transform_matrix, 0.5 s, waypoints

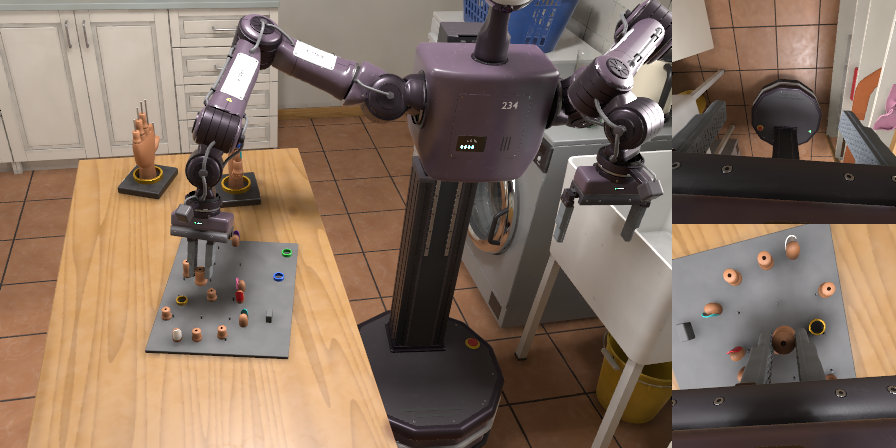R 374 -617 978, 30 -8 -95, -24 -97 0, 20. L 538 61 1185, 0 0 -100, 0 -100 0, 110. Base. Camera 1377 -495 1829, -80 11 -59, 9 99 6
right matrix: 0.923 -0.245 0.297 0.374 -0.233 -0.970 -0.076 -0.617 0.307 0.001 -0.952 0.978; gripper: 0.020
left matrix: 1.000 0.000 -0.002 0.538 0.000 -1.000 0.002 0.061 -0.002 -0.002 -1.000 1.185; gripper: 0.110
base: 0.000 0.000 0.000

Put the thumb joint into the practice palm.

right matrix: 0.937 -0.173 0.305 0.233 -0.166 -0.985 -0.050 -0.711 0.309 -0.004 -0.951 1.069; gripper: 0.000
left matrix: 1.000 0.000 -0.001 0.538 0.000 -1.000 0.001 0.061 -0.001 -0.001 -1.000 1.185
base: 0.000 0.000 0.001
